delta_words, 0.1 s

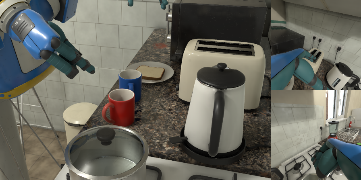R -84 222 479, 70 69 18, 26 -1 -97, 0, tips 21 44 80, 17 48 124, 6 43 74. L 35 217 925, 31 59 -74, -87 -13 -47, 96, tips 15 12 123, 21 -106 124, 4 -106 125. Camera 561, 0 49 87, 100 1 0

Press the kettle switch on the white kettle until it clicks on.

R right 29 down 11 away 23 tipnear 4 ccw 3 tipleft 3t500500500i500500500m500500500 L right 1 down 1 away 1 tipaway 0
